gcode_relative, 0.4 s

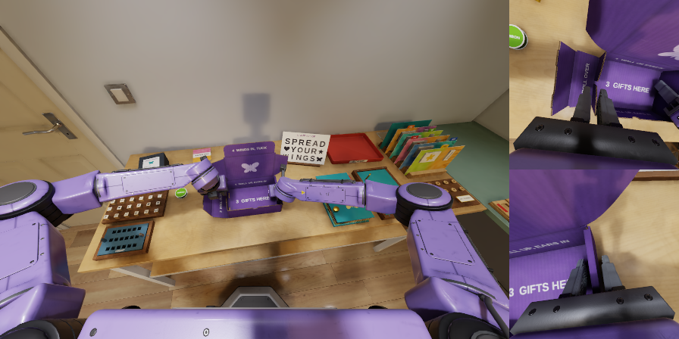R 563 -98 829, 53 7 -84, 13 -99 0, 30. L 491 138 923, 31 -6 -95, 12 -99 10, 17. Base. Head 0 50. Camera 126 0 1501, 64 0 -77, 0 -100 0

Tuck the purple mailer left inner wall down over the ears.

T1 G91 G1 X0.5 Y0.5 Z-0.1
T2 G91 G1 X1.9 Y76.8 Z1.3 A-9.6 B4.9 C-1.7 S16.5
